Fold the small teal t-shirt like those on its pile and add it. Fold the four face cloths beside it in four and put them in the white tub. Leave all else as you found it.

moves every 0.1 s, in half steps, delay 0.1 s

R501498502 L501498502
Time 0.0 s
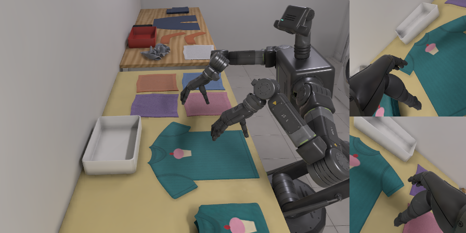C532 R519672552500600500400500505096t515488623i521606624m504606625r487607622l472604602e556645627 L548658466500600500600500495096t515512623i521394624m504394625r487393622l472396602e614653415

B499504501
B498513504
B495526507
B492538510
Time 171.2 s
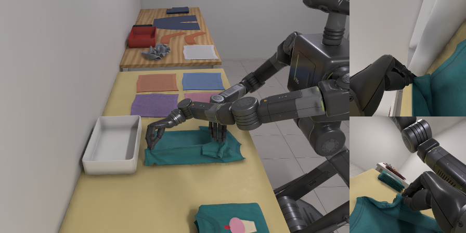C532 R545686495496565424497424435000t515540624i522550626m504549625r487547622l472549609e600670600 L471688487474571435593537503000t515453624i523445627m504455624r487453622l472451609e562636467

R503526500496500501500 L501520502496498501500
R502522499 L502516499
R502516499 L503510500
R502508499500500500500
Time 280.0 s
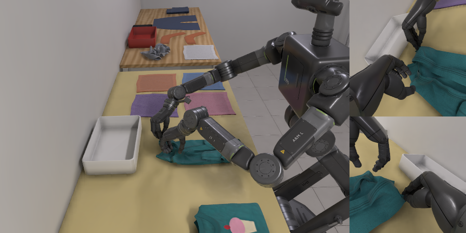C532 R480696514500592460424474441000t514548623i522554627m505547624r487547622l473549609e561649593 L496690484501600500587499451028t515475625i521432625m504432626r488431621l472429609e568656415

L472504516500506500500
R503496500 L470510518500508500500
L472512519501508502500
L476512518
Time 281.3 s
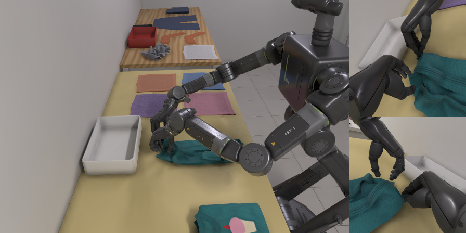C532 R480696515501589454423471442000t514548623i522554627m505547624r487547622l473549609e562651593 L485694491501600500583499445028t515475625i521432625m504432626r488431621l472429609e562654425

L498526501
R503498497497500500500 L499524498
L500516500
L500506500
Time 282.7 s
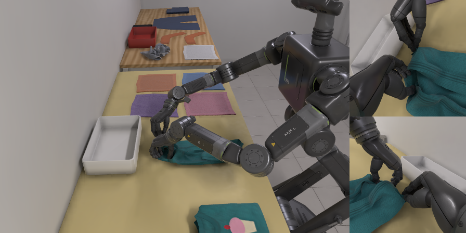C532 R480696514502588453423471443000t514548623i522554627m505547624r487547622l473549609e562652592 L484703491499600500583500445028t515475625i521432625m504432625r488431621l472429609e564656427

hold
R500498500 L503506497
Lt500499500i501498500m500499500
hold
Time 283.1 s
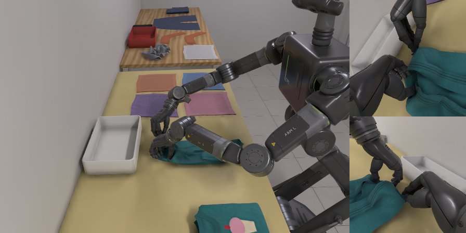C532 R480696514502588453423471443000t514548623i522554627m505547624r487547622l473549609e562652592 L484703491499600500583501445028t515476624i521433625m504432625r488431621l472429609e564656427

hold
Lt500495499i500502500m500501500r500505500l500505500
Lt502483496i499509499m500505499r500506500l500506500
Lt503471490i499515496m500508498
Lt504468486i499518494m500510497r500504500l500504500
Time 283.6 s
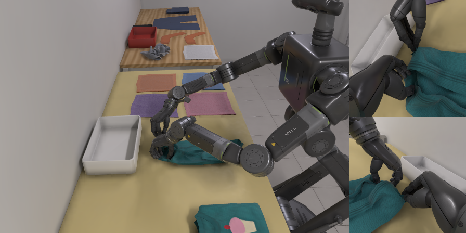C532 R480696514502588453423471443000t514548623i522554627m505547624r487547622l473549609e562652592 L484703491499600500583501445026t515473624i521433625m504432625r488433621l472431609e564656427

Lt503476489i500515495m500509498r500504500l500504500
L503504497m501507498r500504500l500504500
Li499514495m501506498r500504500l500504500
Lt502480490i499516494m501507498r500504500l500504500
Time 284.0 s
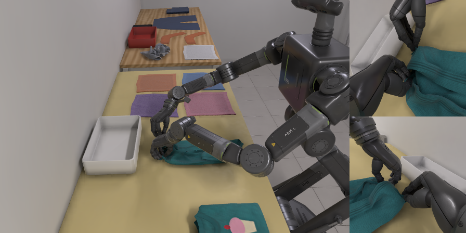C532 R480696514502588453423471443000t514548623i522554627m505547624r487547622l473549609e562652592 L484704491499600500583501445000t518455619i521441624m504441623r488440621l472438609e564656427

Li499517494m500508498
Lt502479490r500503500l500503500
Lt502478489i498518493m500508497
Li498519493m500508497r500503500l501503500
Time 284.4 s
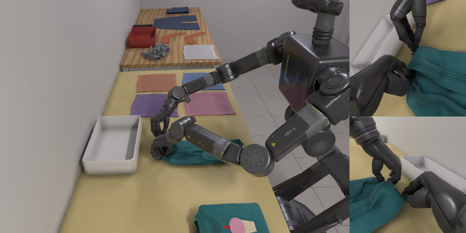C532 R480696514502588453423471443000t514548623i522554627m505547624r487547622l473549609e562652592 L483703491499600500583501445000t518455620i522441624m504443624r488443622l472442609e564656427

L502498499500500500500t502477488m500509497
L500496494499498498500i499520492r500502500
L502492490t502476487i498521492m501509497r500502500l500502500
L501482486499496498500t501475486m501508496r500502500l500502500
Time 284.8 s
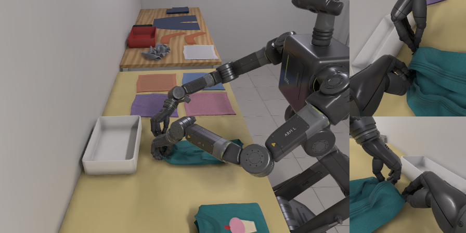C532 R480696514502588453423471443000t514548623i522554627m505547624r487547622l473549609e562652592 L483703491499600500583501445000t518455621i522441625m503445624r488446622l473444609e564656427

L500474484500494500500i497522491m501508496r500502500l500502500
L498470486500494500500t502476487r500502500l500502500
L498476489r500502500
L499480493500498500500
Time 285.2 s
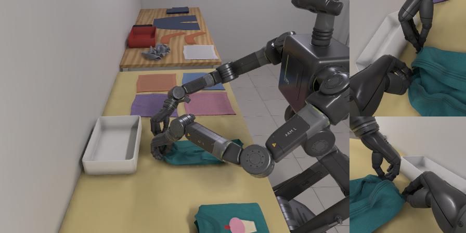C532 R480696514502588453423471443000t514548623i522554627m505547624r487547622l473549609e562652592 L483699488500600500585500448000t517453620i523442626m504447624r488449622l473447609e563655425

L500488494i497523490l500501500
Lt503476486m501508496
Lm501508497
hold
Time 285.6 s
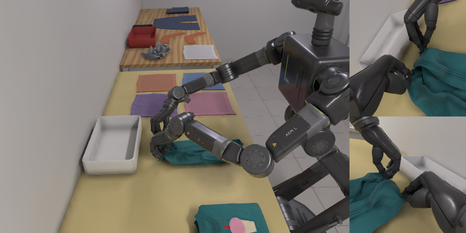C532 R480696514502588453423471443000t514548623i522554627m505547624r487547622l473549609e562652592 L483697487500600500586500448000t515452620i521441626m504447624r488450622l472448609e563654424

hold
Lr500501500
hold
R502496499503500500500 L502496499i501525490
R502494496507502502500 L502494496
R503490495514502504500 L502490490500500503500m501509496l500501500
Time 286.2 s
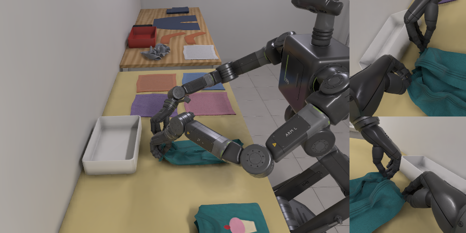C532 R480696514501589454423471443000t514548623i522554627m505547624r487547622l473549609e562652592 L483697487500600500586500448000t515452620i519440626m504447624r488451622l472448609e563654424

R503488492518504506500 L502488487500500506500t505475486i501525489
R505484490522504507500 L504484486501500507500
R507484489524504506500 L505482488501500507500
R508480491525504508500 L504480486499500508500r500501500
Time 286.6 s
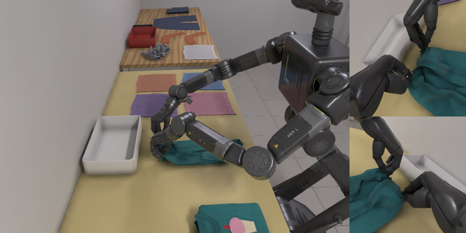C532 R480694513497594466423476441000t515548623i522554627m505547624r487547622l473549609e560648594 L483694485497600500586503448000t517452621i521441627m504447625r488451622l472449609e564654422

R508478491525506508500 L504480489499502508500m500510495
R508478491525506508500 L503478492501502507500
R506478492526506506500 L503478492501500507500i498526489l500501500
R508476494526504506500 L503476495501500507500
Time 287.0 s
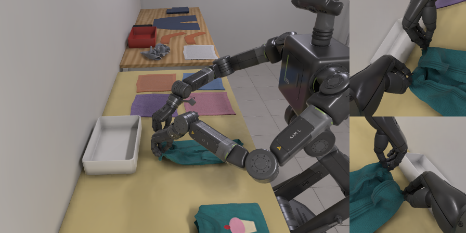C532 R481691512491598483422482440000t515549622i522555627m505548624r487547622l473549609e557644593 L483691483491600500585507448000t517452621i522441627m503448624r488452622l472449609e566654418

R509474495525504508500 L505474496498500507500t503474486
R512476495522504510500 L507472496498500510500t504474485
R516474497511504516500 L511472498499500517500r500501500
R524472498504502523500 L520472499501500523500i499527488l500501500
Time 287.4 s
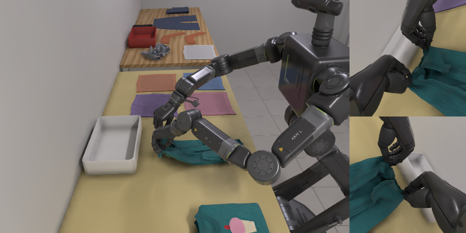C532 R482686512484599499421487440000t515549622i522555627m505548624r487547622l473549609e555641591 L484686482485599499584512448000t516452621i520440627m503449625r488452622l472450609e566654416

R533472501501500526500e519510526 L530470501499500527500
R538468502499500527500e523510530 L537468500499500527500
R544468502499500527500 L544466502499500527500t502474484
R545466501498500525500 L548466501498500525500t502474485
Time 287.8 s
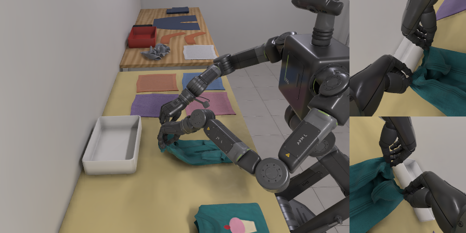C532 R488680512467594499424473441000t515549622i522555627m505548624r487547622l473549609e559643596 L489680482467595499581527448000t518452621i524441627m503449624r488453622l472451609e572657411

R545468501500500524500 L547468502498500523500
R540470500500500518500 L541472502500500518500m502509496
R531478502500500516500 L533478501500500516500
R521484500501500510500 L523486502499500511500
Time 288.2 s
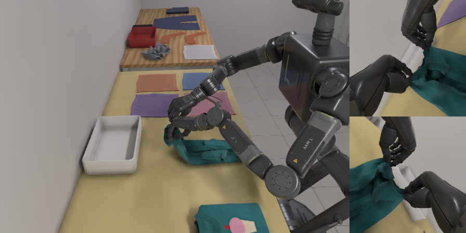C532 R496674512453588499429461441000t515549622i522555627m505548624r487547622l473549609e564646601 L497674482453589498576539448000t518452621i524441627m504449625r488453622l472451609e579661407

R511492501 L511492501m501509495
hold
R501498502500500500500
hold
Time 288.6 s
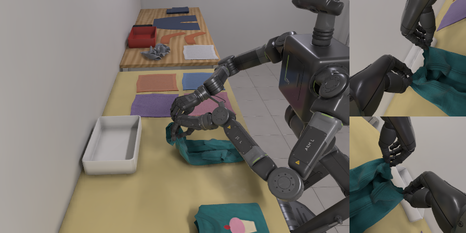C532 R497673512450587499430459441000t515549622i522555627m505548624r487547622l473549609e565647602 L499673482450587498574541447000t518452621i525441627m505449625r488453622l472451609e581662406

hold
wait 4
B494500500
B481500500
B465500500
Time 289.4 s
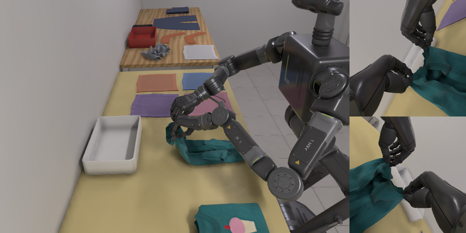C532 R497673513450587499430459441000t515549622i522555627m505548624r487547622l473549609e566647602 L499673482451587498574541447000t518452621i525441627m505449625r488453622l472451609e582662406

B453500500
R513492500 B447500499
B449500499
B457500500
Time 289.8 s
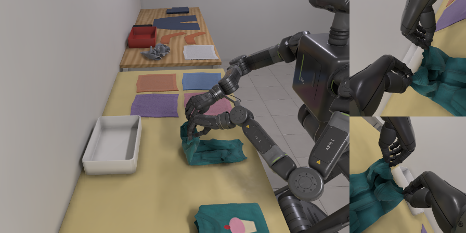C532 R517672513450587499431459441000t515549622i522555627m505548624r487547622l473549609e584647603 L518672483450587498574541447000t518452621i525441627m505449625r488453622l472451609e600662407

B472500500
B488500500
hold
hold
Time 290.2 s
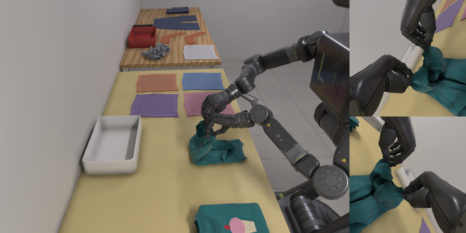C532 R531672514450586499430459441000t515549622i522555627m505548624r487547622l473549609e598647603 L532672484450587498574542447000t518452621i525441627m505449625r488453622l472451609e613662408

hold
hold
hold
hold
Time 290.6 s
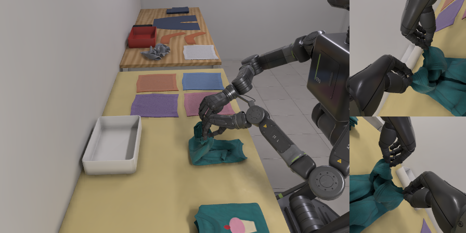C532 R529673514450587499430459441000t515549622i522555627m505548624r487547622l473549609e597647603 L530673484451587498574541447000t518452621i525441627m505449625r488453622l472451609e612662408

hold
hold
hold
hold
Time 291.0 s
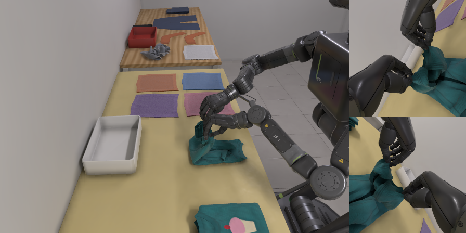C532 R529673514450587499430459441000t515549622i522555627m505548624r487547622l473549609e597647603 L530673484450587498574541447000t518452621i525441627m505449625r488453622l472451609e613662408

R508498501500500506500 L507498499500500506500
R514500504500500513500 L514500498500500513500
R520504504498500520500 L520504499498500520500
R522506505500500524500 L526506499500500524500
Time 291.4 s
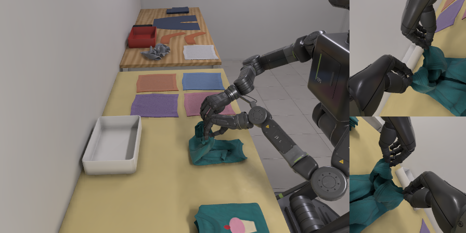C532 R530673514447585499432457441000t515549622i522555627m505548624r487547622l473549609e599649604 L531673484447585498573544447000t518452621i525441627m505449625r488453622l472451609e614663407

R525508505498500525500 L526508499499500527500
R528508505498500528500 L527508498499500527500
R528510505498500528500 L527510498498500528500
R527510504498500528500 L528510499499500530500
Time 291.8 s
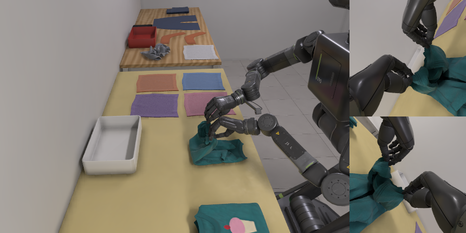C532 R534674515435576498439446441000t515549622i522555627m505548624r487547622l473549609e606655606 L535674483435576497565554447000t518452621i525441627m505449625r488453622l472451609e624669407

R527512504498500528500 L528512499499500530500
R527514504501500528500e542530503 L528512499501500528500
R527514504501500528500e541526502 L526514499499500527500
R527514504499500530500e541526499 L526516499498500528500
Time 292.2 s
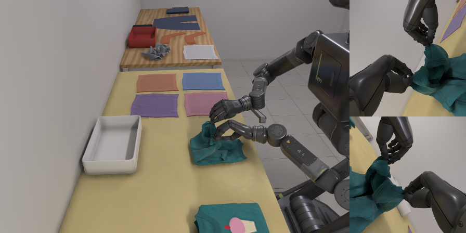C532 R538676516422562497451435442000t515549622i522555627m505548624r487547622l473549609e615662607 L540676483421562497553565446000t518452621i525441627m505449625r488453622l472451609e637676408

R527516504498502528500 L526516499499500530500e580530535
R527518504498502528500 L527518498499500530500e579528540
R527520501499500530500 L527520498498498528500e564518532
R527522501501500528500 L527524498498498528500
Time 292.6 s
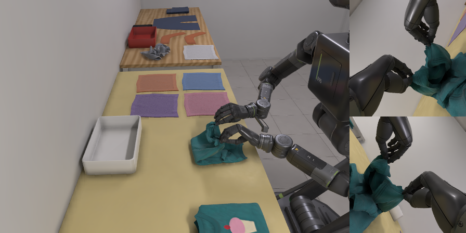C532 R543678517411546497464426443000t515549622i522555627m505548624r487547622l473549609e623667606 L545678483411545497540574446000t518452621i525441627m505449625r488453622l472451609e652681415

R524518500501500526500 L523520499498500525500
R520518499500500521500 L520516502498502523500
R514514501499500517500 L514510501500500518500
R510510499499500514500 L511510501499500514500
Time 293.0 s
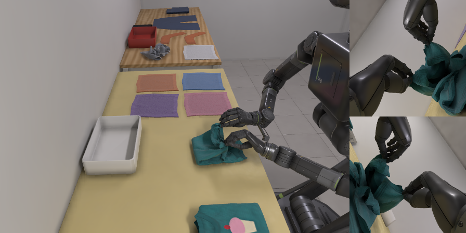C532 R549682517404527497480420443000t515549622i522555627m505548624r487547622l473549609e628670605 L550682483404527496525580445000t518452621i525441627m505449625r488453622l472451609e657681414

R506504500 L506504500499500508500
hold
hold
hold
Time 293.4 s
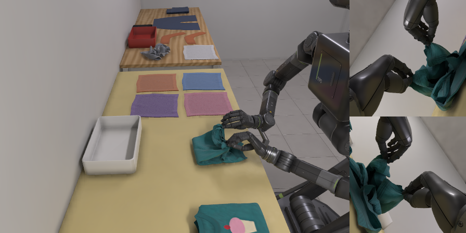C532 R551684517402521496485419444000t515549622i522555627m505548624r487547622l473549609e628671604 L552684483402520496519581445000t518452621i525441627m505449625r488453622l472451609e655681413

hold
L499500498
R497500500 L499502498
hold
R497500500
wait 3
R503500503 L502500499
R507500505 L503500497501500502500
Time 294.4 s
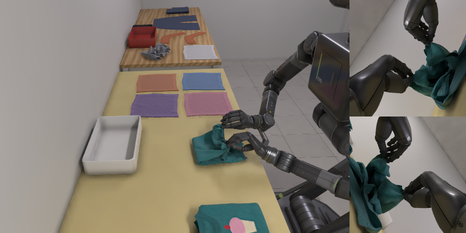C532 R550684517402521496485419443000t515549622i522555627m505548624r487547622l473549609e628671604 L552684483402521496519581445000t518452621i525441627m505449625r488453622l472451609e655681413

R512502508500500503500 L507502496
R515502508 L509502495500500503500
R516504510500500503500 L510502494
R516502510 L510502494500500503500
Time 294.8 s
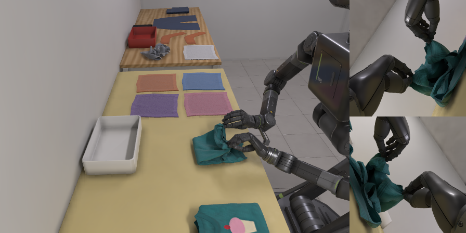C532 R552684518402520496486419444000t515549622i522555627m505548624r487547622l473549609e630671605 L553684483402520496519581445000t518452621i525441627m505449625r488453622l472451609e655680412

R516502510500498503500 L510502494
R515502508 L508502494
R512502508500500503500 L506500495501500502500
R507502505 L505500496
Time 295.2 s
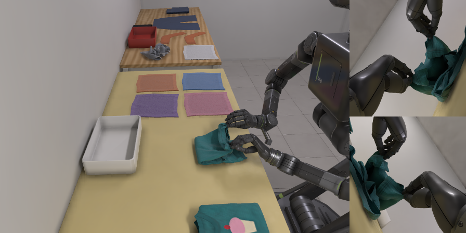C532 R555685520402518496487419443000t515549622i522555627m505548624r487547622l473549609e631670607 L555685481402518496517581445000t518452621i525441627m505449625r488453622l472451609e657679410

R503500503
R500500500 L500500500
hold
hold
hold
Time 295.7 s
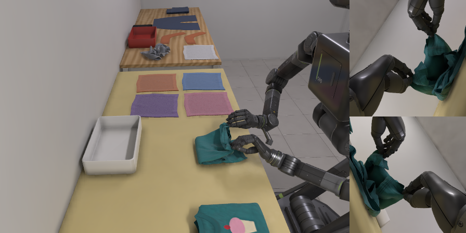C532 R557685521402517496488418443000t515549622i522555627m505548624r487547622l473549609e632670608 L556685481402518496517582445000t518452621i525441627m505449625r488453622l472451609e657679410

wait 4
Rt504526485i497477490m499494496r500502500l499502500 Lt502478487i495523490m500506496r500498500l500498500
Rt502507495i499494497m499505500r500508501l498508501 Lt499495497i496510495m499497499r499492500l499491501
Rt500484501i499507499m499515501r500518501l498516501 Lt498516502i497495498m499488500r499482501l499480501
Rt500478502i498513498m499522503r499523502l500518500 Lt498524503i498490498m499482501r500484500l500479500
Rt501471503i498514498m500517502r500516500l501512499 Lt498528504i498490499m500483501r501490499l501486499
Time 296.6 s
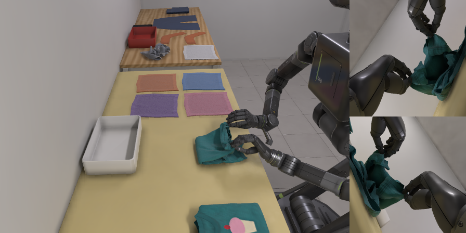C532 R557685521402517496488418443000t515549621i523558627m504551623r487555622l471556610e632670608 L556685481402518496517582445000t517452620i522439626m504445624r487445622l471443610e657679410

Rt500481502i499510499m500510501r500507499l501507499 Lt499516502i500492500m500491501r501492499
Rt500493501i500503500l501505499 Lt500505501i500498500r500494500
Rt500501500 Lm500501500
Lt500498500
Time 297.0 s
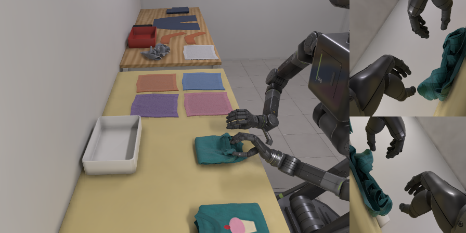C532 R557685521402517496488418444033t515522625i521570625m504569626r487570622l472571609e632670608 L556685481402518496517582445032t515477624i521430625m504430626r488431621l472429609e657679410

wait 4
R503498500t500499500 L502500499t500501500i500499500m500499500r500499500l500499500
R514496501t500494500i500506500m500506499r500506500l500506500 L517498499t500506500i500493500m500494500r500494500l500493500
R527496501t500490500i500510500m500510499r500510500l500508500 L536496496t500510500i500490500m500490500r500490500l500490500
R535492501m500509500 L549492495498500501500l501492500
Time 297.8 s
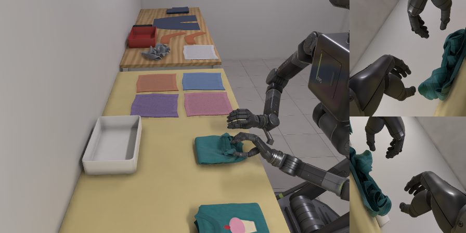C532 R559685521402517496488418444035t515522624i521572625m504572625r487573622l473575609e633670608 L558685481402518496517582445036t515479624i521427625m504427625r487427621l472425609e658679409

R535486501i500505500l500505500 L547486494499500498500l501495500
R521480500501502489500 L529480497500498487500
R504472499500502476500 L507474499500498476500l500499500e546502511
R493464498501500470500 L494466502501500470500
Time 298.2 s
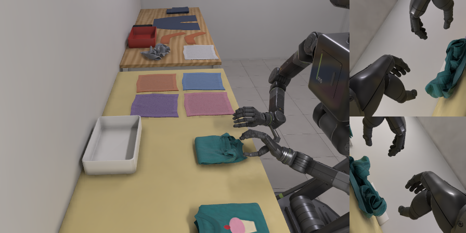C532 R565682521403522497484419443049t515515624i521579625m504579626r487580622l472581609e636669610 L566682480403523496521581445050t515486624i521421625m504421625r487420621l473418609e665677406

R492462497501500467500 L491462502502500469500
R492462497500500469500 L491460502501500470500e518510524
R490468495501500470500 L491464502502500472500
R483472496501500470500e468484506 L484470503501502470500
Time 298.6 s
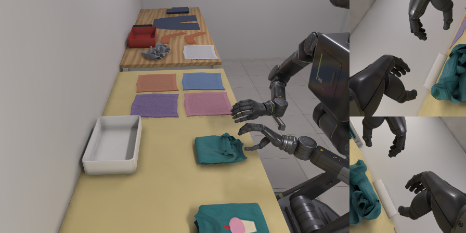C532 R564676521409540497468424443050t515514624i521579625m504579626r487580622l472582609e636667613 L565676480409540496536576446050t515486624i521421625m504420625r487420621l473418609e672679412

R478472495501500467500e457482502 L479474503501502467500
R471474496501500467500e449482499 L470476502500500466500
R466476495501498467500 L466478503501500465500
R464478494500500469500 L464480504501502467500
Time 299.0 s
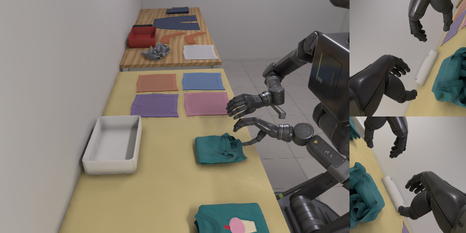C532 R559671520421561498451434442050t515514624i521579625m504579626r487580622l472582609e629664613 L561671481421561496553566446050t515486624i521421625m504420625r487420621l473418609e657677406

R462482496501500470500 L463484503501502470500
R466488495500500476500 L467488502500500476500
R473490496500500482500 L473490502501500483500
R485494497 L484492503502500490500
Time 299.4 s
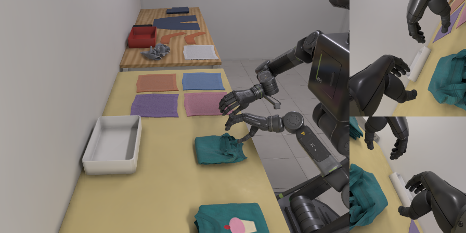C532 R553668519432573498441444442050t515514624i521579625m504579626r487580622l472582609e618660611 L555668481432574497563556446050t515486624i521421625m504420625r487420621l473418609e639675406

hold
L500498500
R500498500500500500500
R500498500
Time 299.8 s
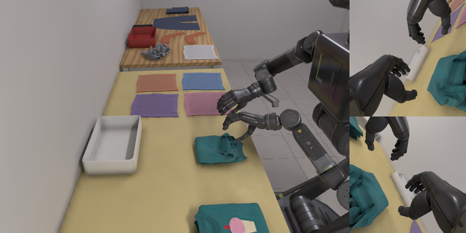C532 R552668519435576498439446442050t515514624i521579625m504579626r487580622l472582609e615659610 L553668482436576498565553447050t515486624i521421625m504420625r487420621l473418609e636674406

hold
R497500500500500497500 L496500498500500497500
R489500499499500490500 L487500500499500490500
R478498495501500483500 L479498503499500483500
R468498493500500476500 L467498505500498476500
